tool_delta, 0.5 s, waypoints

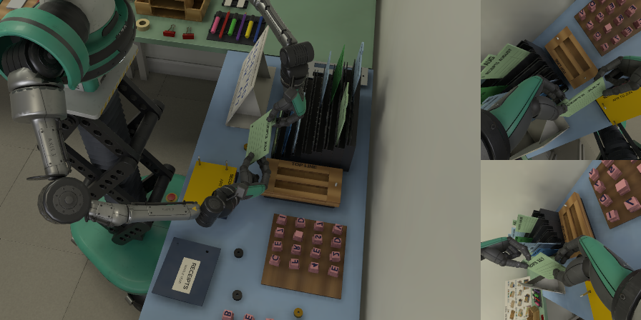R 45 1046 813, 12 -7 99, 80 59 -6, 17, tips 15 30 124, 24 62 125, 6 63 126, -10 40 66, -21 39 59. L 90 991 905, -62 77 11, -76 -63 12, 0, tips 15 -40 125, 23 -55 125, 6 -54 125, -10 -43 56, -22 -41 51. Base. Camera 1184, 0 79 61, 100 0 0

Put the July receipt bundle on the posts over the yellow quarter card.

R500500514500500500483t500508501i500490500m500489500r500500500l500500500 L500501500500500500500t501487495i499506498m499506498r500500500l500500500 B500500500
